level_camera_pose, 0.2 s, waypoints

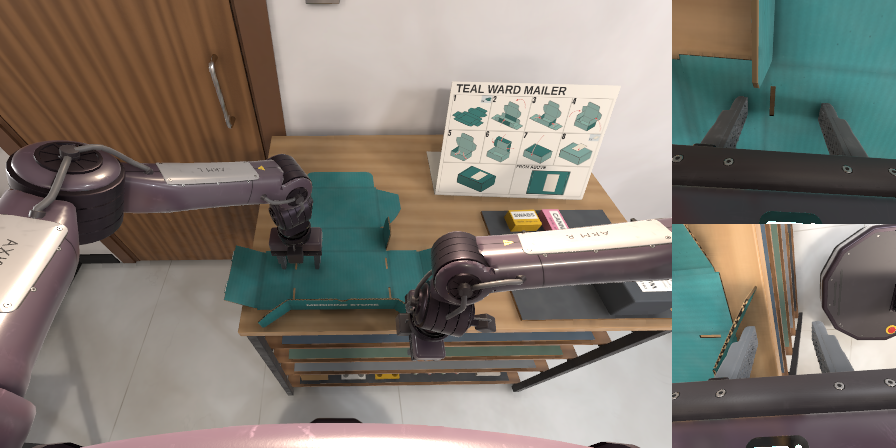R 151 634 204, 0 99 14, 0 14 -99, 53. L -86 672 388, 0 100 0, 100 0 0, 70. Base. Head 0 53. Camera 687, 0 80 60, 100 0 0
R538659301500599514500514401053 L478668347500600500600500500070 B500500500 E500500

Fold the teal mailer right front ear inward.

R543658306500599515500515401053 L478670347501600500600499499070 B500501500 E499499
